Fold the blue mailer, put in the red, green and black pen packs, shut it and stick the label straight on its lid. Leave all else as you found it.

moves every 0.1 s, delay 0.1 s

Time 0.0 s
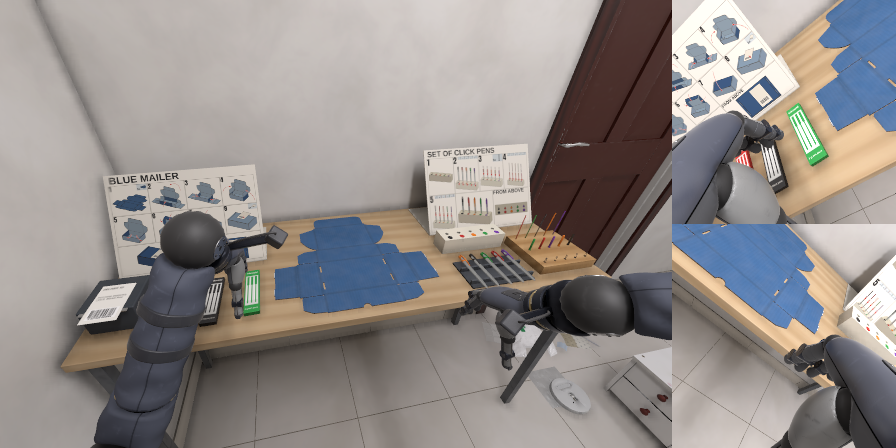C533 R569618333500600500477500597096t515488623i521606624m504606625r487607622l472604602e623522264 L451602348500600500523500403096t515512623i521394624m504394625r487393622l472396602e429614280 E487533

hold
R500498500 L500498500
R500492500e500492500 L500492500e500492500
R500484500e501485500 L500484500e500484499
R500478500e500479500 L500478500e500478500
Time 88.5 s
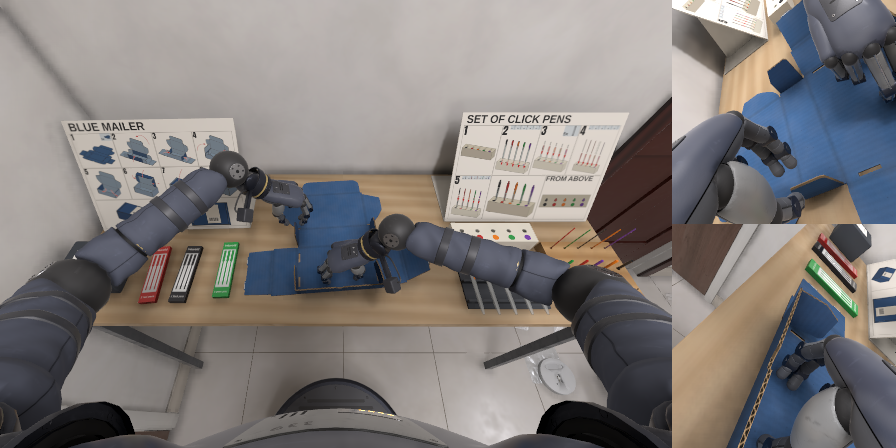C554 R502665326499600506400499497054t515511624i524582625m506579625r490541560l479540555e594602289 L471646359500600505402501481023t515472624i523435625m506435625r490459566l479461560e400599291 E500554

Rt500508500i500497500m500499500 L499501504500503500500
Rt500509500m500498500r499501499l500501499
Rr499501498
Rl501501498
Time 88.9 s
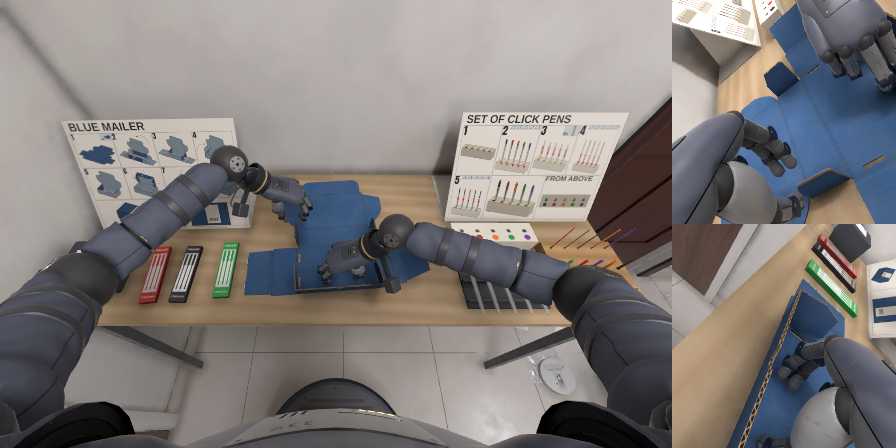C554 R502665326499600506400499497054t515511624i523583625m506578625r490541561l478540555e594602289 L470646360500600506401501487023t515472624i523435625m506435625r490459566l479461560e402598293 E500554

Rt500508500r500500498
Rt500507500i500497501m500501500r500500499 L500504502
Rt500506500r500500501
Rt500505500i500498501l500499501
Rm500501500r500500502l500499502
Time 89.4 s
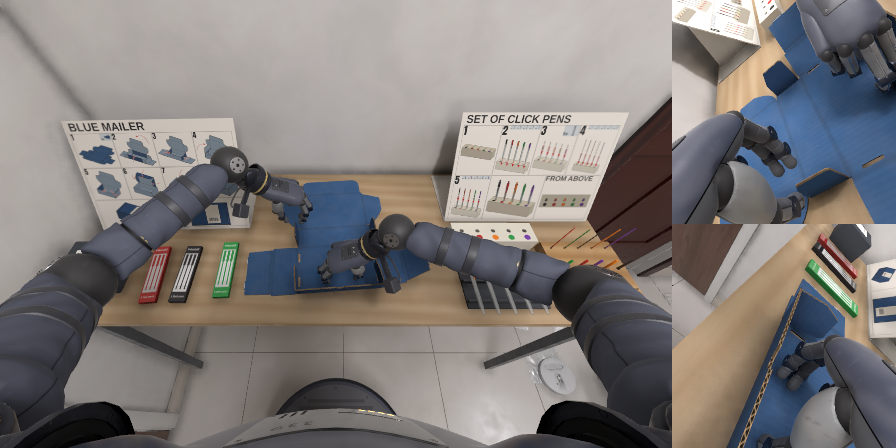C554 R502665326499600506400499497054t515511624i523583625m506578625r490541559l479541554e594602289 L470647360500600505401501486023t515472624i523435625m506435625r490459566l479461560e402599293 E500554

hold
Rt500506500i500498500 L499503503t500499500i501501500m500501500
R503509505t500507500i500497500m500499500 L499509503t500496499r500500499l500500499
R503499511t500508500r500500499l501500499 L500517502t500499500
R502500517t500506500 L500521502
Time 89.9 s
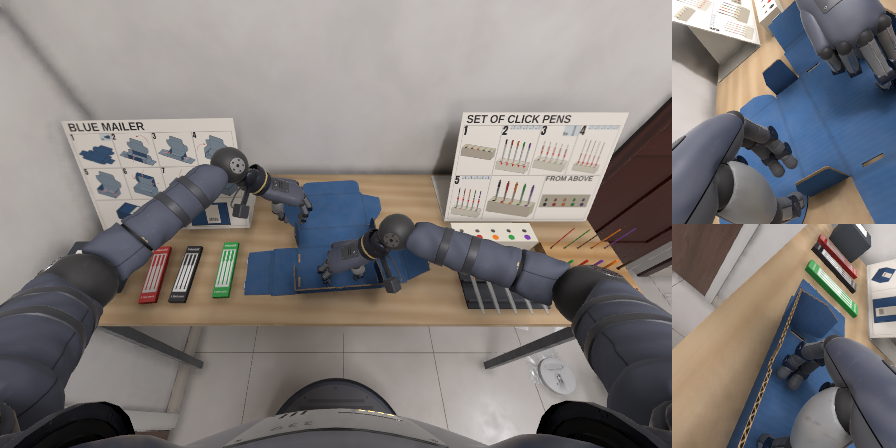C554 R502664326499600505400499497054t515512624i524583625m506579625r490541561l478540556e594602290 L470648360500600505401501486021t515471624i524435625m506435625r490459566l479461560e402599293 E500554

R500505518t500497500i500498500m500502500r500499504l500499504 L500520501
R499512511r500499505 L501513499l500500501
R501520505 L500506499
R503522502t497496501i499502501r500500502
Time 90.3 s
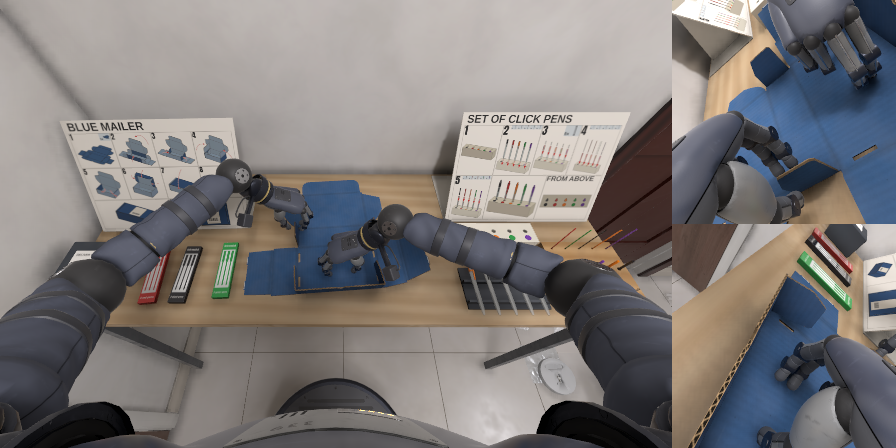C554 R501665332499600505400499496048t518516624i525578625m506579625r490540564l478539558e591602291 L470656360500600505401501486021t515471624i524436625m506435625r490459566l478461559e404602291 E500554

Ri499504501
Rt496498502i499505502
Rt495498501i499506502 L500503504
Ri498507502
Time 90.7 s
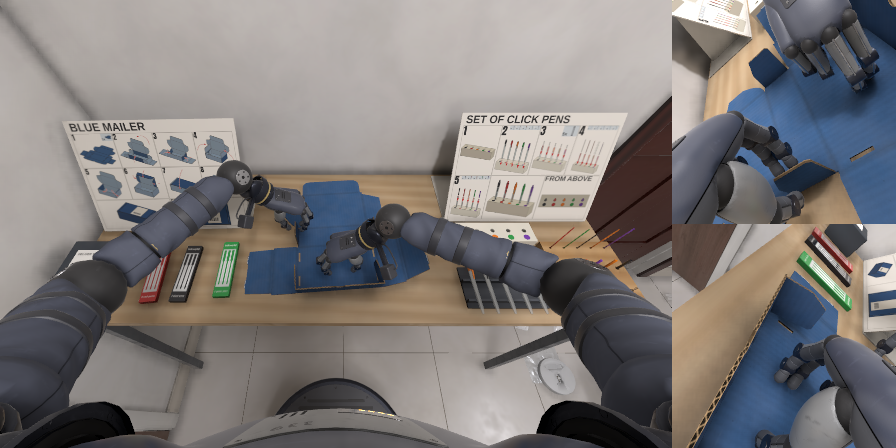C554 R501665333499600505400500496049t518514624i524576624m506580625r490540566l478539560e590602293 L470656360500600506401501486021t515471624i524436625m506435625r490459566l478461560e404602292 E500554

Ri498508501
Rt494497500i498509501
Ri499510501 L500502505
Rt494497500i499511501
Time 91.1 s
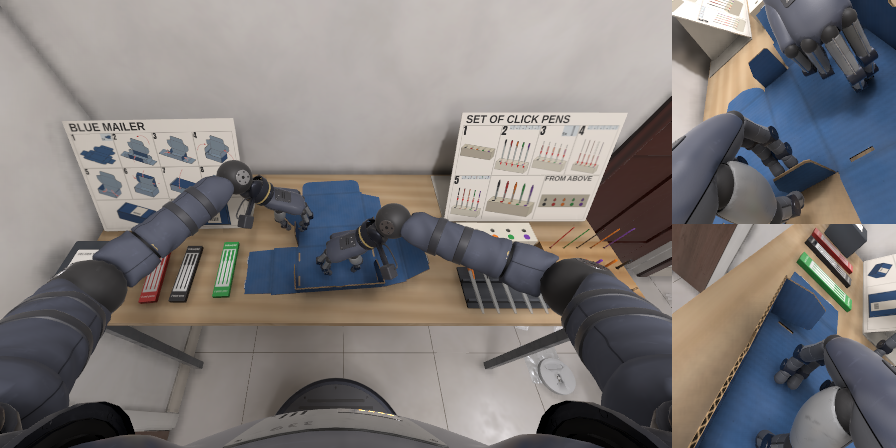C554 R501665333499600505400499496049t517514624i524576625m506580625r490540566l478539560e590602293 L470656360500600506401501486021t515471624i524436625m506435625r490459566l478461560e404602292 E500554

Rt493497501i499512501 L500503505
Ri499513501
Ri499513501
Rt492495500i499514501 L500502504t500495500i500505500m500504500
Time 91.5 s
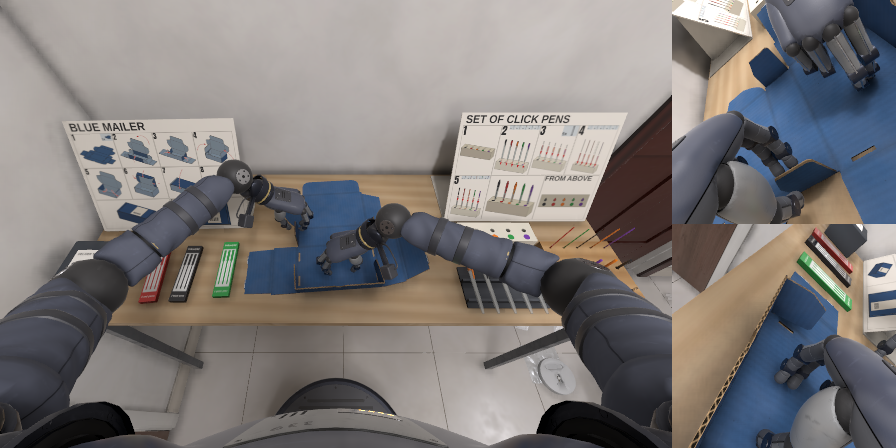C554 R501664333499600505400500496048t517515625i523577625m506580625r490540566l478539560e590602293 L470656361500600506401501486021t515471624i524436625m506435625r490459566l478461560e404602293 E500554

hold
Ri499515501 Li500505500m500505500
Rt492494500i499516500 Lt500496500i500505500m500505500
Rt491494500 Lt500496500i500505500m500505500
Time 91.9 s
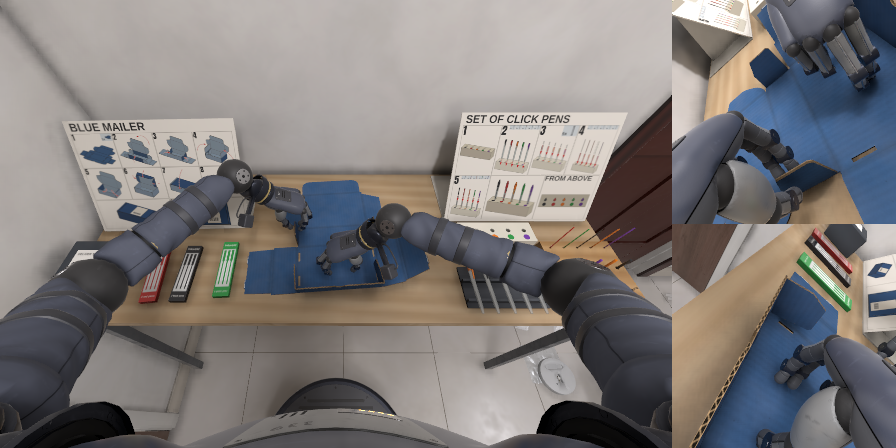C554 R501664332499600505400499496048t516515625i523577626m506580625r490540566l478539560e590602293 L470655361500600506401501486011t515466624i524441625m506440625r490459566l478461560e404602293 E500554

Rt491493500i499517500 Lt500496500i499505500m500505500
Ri500516500 Lt500496500i499505500m500505500
Lt500496500i500505500m500505500
Rt490492499i500517499 Lt500499500i500503500m501500500
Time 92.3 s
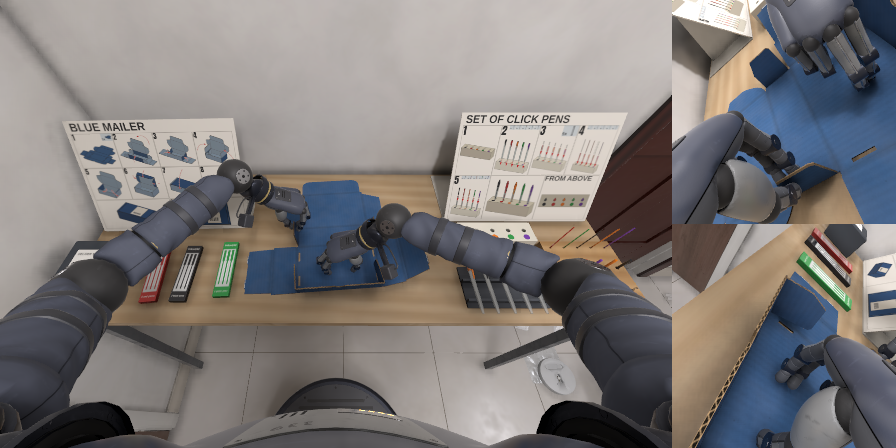C554 R501664333499600505400499497049t516515625i523578625m506580625r490540566l478539560e590602293 L470655361500600506401501486002t515463625i524446626m506446626r490459566l478461560e404602293 E500554

Ri501517499 Lt501492497i499503498m500503498l501500499
Rt490491499 Lt502483494i498506497m500506496r500500497l501500497
Rt489491499i501515500 Lt503477490i497510495m499510494
Lr500500497
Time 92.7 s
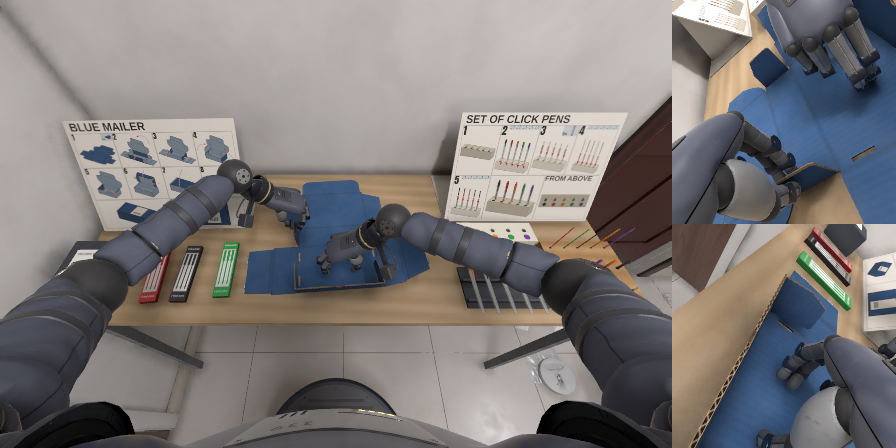C554 R501665333499600505400499497051t517515624i523581625m506580625r490540566l478539560e590602293 L470656361500600506401501486000t515461624i524448625m507446625r490459564l479460558e404602293 E500554

Li497511495m499511495r500500497l500500498
Rt488491500i501514500 Ll501500498
Lr500500497l501499498
Ri502514500 L500500501502500501500r500500497l500499498
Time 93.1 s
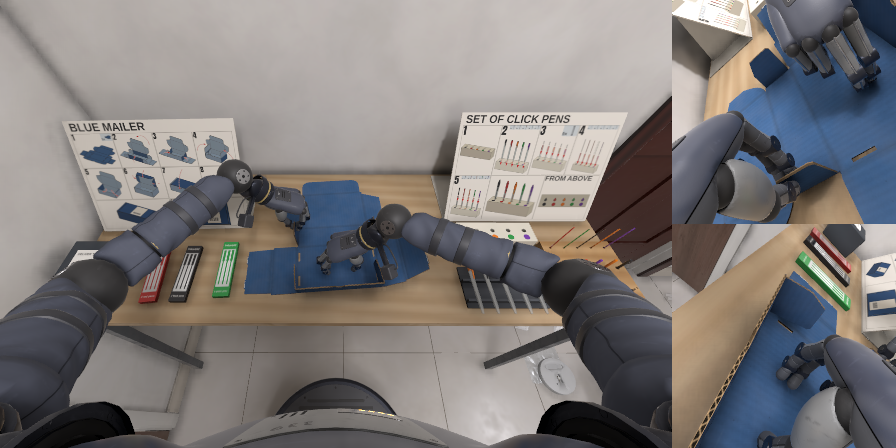C554 R501665333499600505400499497052t515514624i523582625m506580625r490540566l478539560e590602293 L470656361500600506401501486000t515460624i523448625m507447625r490460561l479460555e404602293 E500554

Rt489491500 L501497496504500501500
Ri502513501 L502495490505500501500r500499497l500500498
L503494486505500501500
Rt488491499 L503496482504500501500l500499498
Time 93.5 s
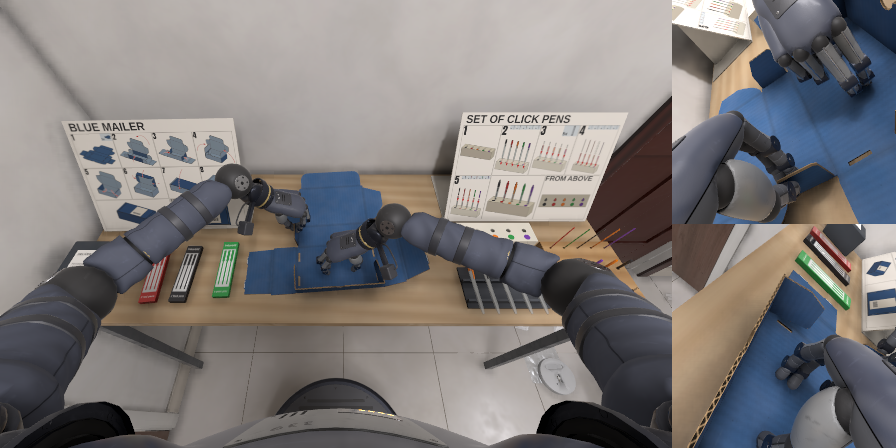C554 R501664333499600505400499497053t515513625i524581625m506580625r490540566l478539560e590602292 L471653357498599513401500486000t515460624i522448625m508447625r491459558l479460553e401602290 E500554

Ri500513500 L503498479504500500500
L503501477504500500500i499510496r499499499
Rt492494499 L502505477503500501500
Rt493494499 L502509479502500501500
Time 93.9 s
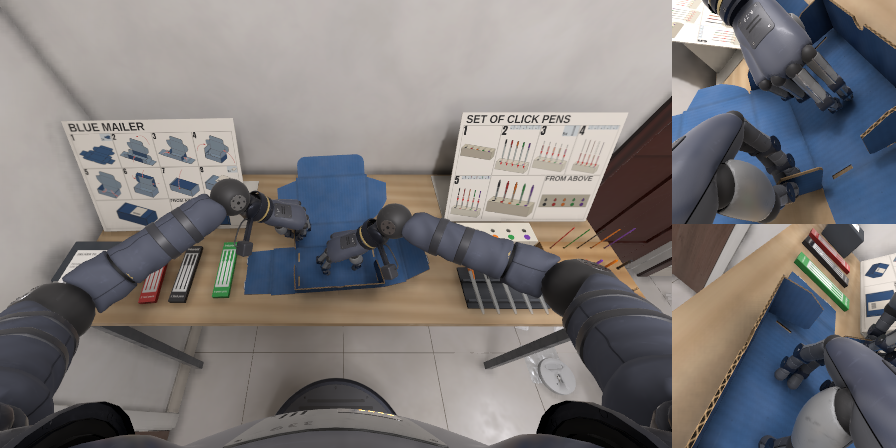C554 R501664333498600505400498497054t512511624i524581626m506580625r490540566l478539560e591602292 L472652349497598521401500486000t513461624i523449625m507448624r490458556l478459552e395603283 E500554

Rt494495499 L502513481502500500500
Rt494495500i500513499 L501515484501500500500t506478490i497508496r500499499l500500499
Rt495496500i500512499 L500515487501501501500
L500513493t507478490i498509496
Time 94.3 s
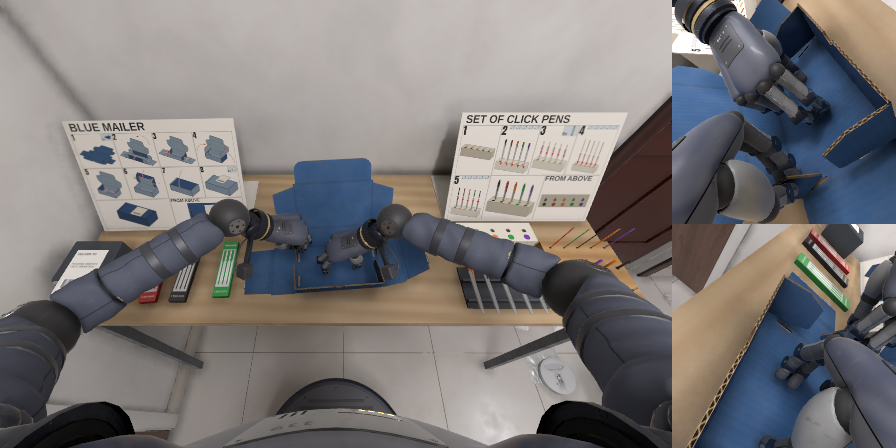C554 R501665333498600505400498497054t512512624i524582626m506580625r490540566l478539560e591602292 L472655342497597526401501486000t513461624i523449625m507448624r490458556l478458551e391605277 E500554

Rt496496500
L499507500
Rt497496500i500510500 Lt508478491
Rt498497501
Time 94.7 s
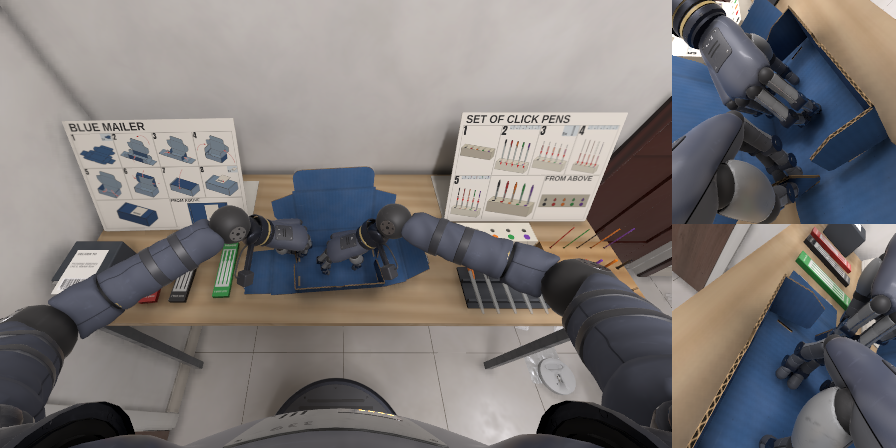C554 R501665333499600505400499497054t512512624i524582625m506580625r490540566l478539560e590602293 L472656340497596527401500487000t513461623i524449625m507448624r490457555l478458551e390605276 E500554

Ri499509501 Lt508475489i496510496m498511494
L499510501t509468484i495514494m497515492
Rt499498501 L499514500t510467482i496514493
Ri499509501 L499513501i497515493m497515492
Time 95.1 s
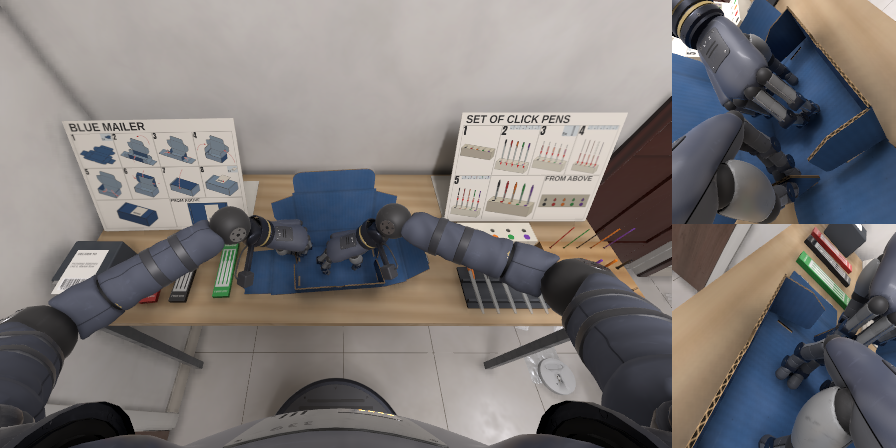C554 R501665333499600506400499497054t513512625i524582625m506580625r490540566l478539560e590602293 L473657340497596527401500487000t513460624i521449625m508448624r490457555l478458551e390605276 E500554

Rt500498500 Lt510467482
Rt501498500i500508500 Lt509467483i493513494
Lm499514493
Rt501499500
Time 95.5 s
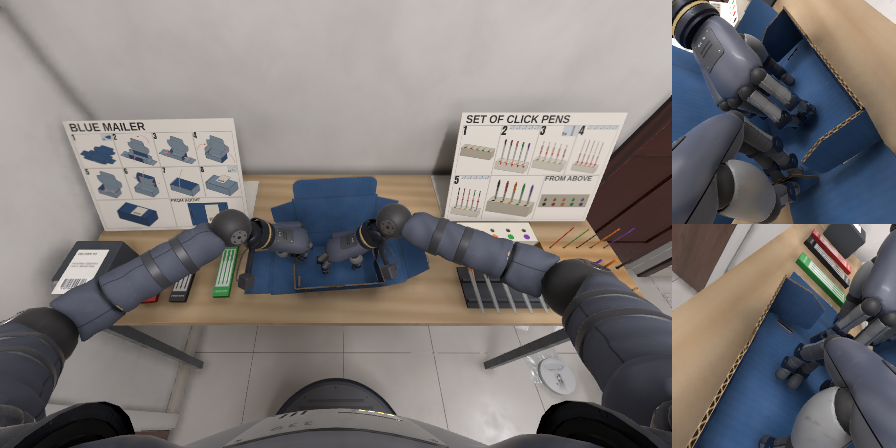C554 R501665333498600506400499496054t513512624i524582626m506580625r490540566l478539560e590602293 L473658339497596527401501487000t514460623i523448625m505448624r490457555l478458551e391606275 E500554

Rt502499500i499507500 Li498517492
Rt502499501
Rt503499501i499506501
R504509501t503500501
R503487502i499505501
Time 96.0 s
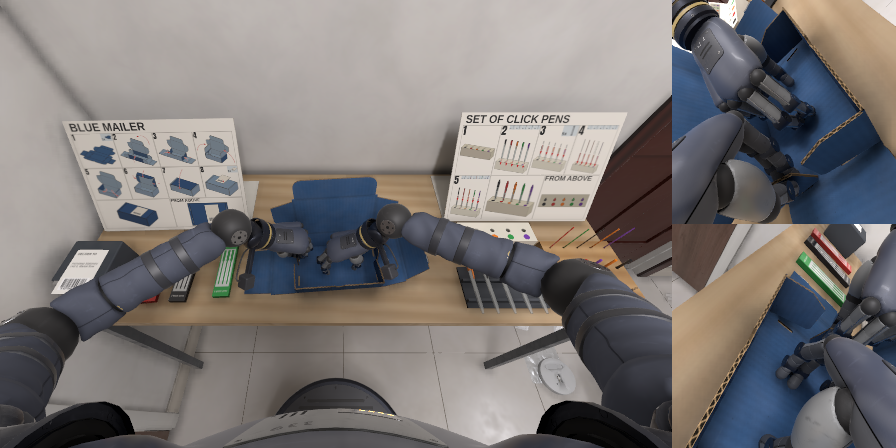C554 R501665333499600506400499496054t513512624i524582625m506580625r490540566l478539560e590602293 L473658339497596527401500487000t514460623i521448625m506448624r490457555l478458551e391606275 E500554

R501465503e510483507
R500448503i500502500
R512453501501500501500t499509499i501496499m500491500
R528464502501500502500t499512499i501492499m500490500
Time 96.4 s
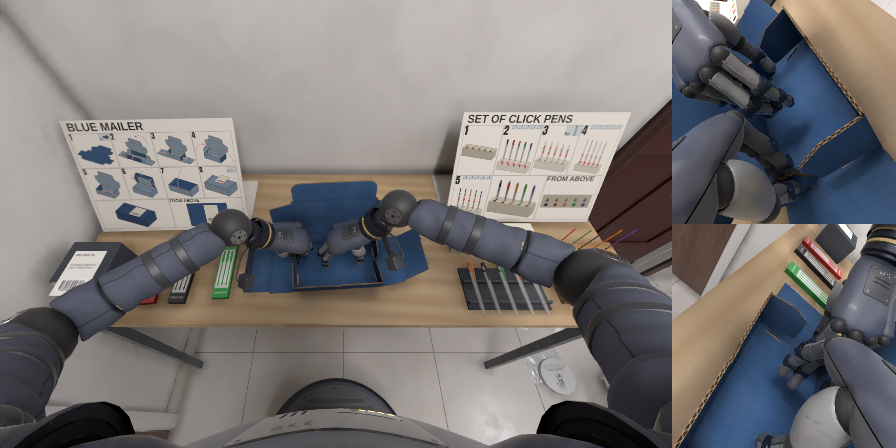C554 R502652332500600505400500496057t516512625i523587626m506580625r490540566l478539560e594596293 L473658338497596526401500487000t515460623i521448625m506448624r490457555l478458551e391605273 E500554

R543477504501501502500i501492499m500495500
R551487505501501503500t500503500i500488500m500497500
R553494504501501503500t500502500i500489500
R553495505502501503500t500502500i499499500m500497500
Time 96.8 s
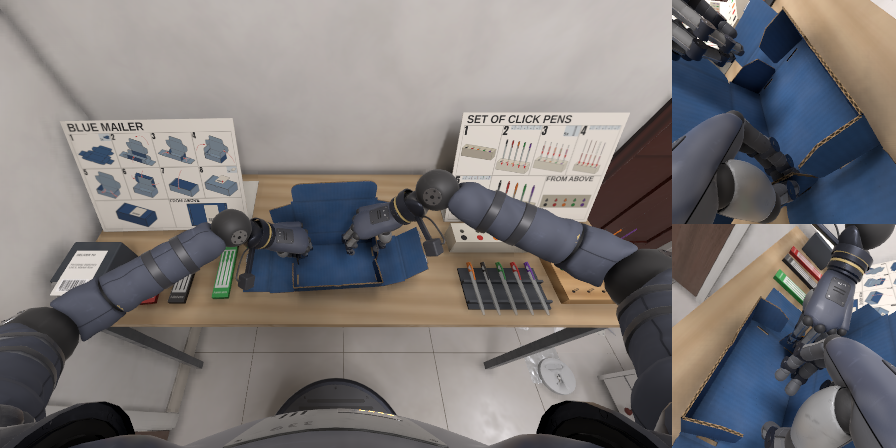C554 R518640333496600507400497497037t515523624i524578625m506572625r490540566l478539560e607590287 L473658339497596526401500487000t515460623i521448625m506448624r490457555l478458551e391606274 E500554

R552497505502501504500t501516497i499496499m500491498r500500497l501501498
R553501505502501504500t500503500m500498500r500500499l501500500 L498506500
R553507504501501504500t501510498i500490499m500495499r500500498l501501498
R553512505501501504500t500494501i501501500m500504501r500500502l500500501e516490478
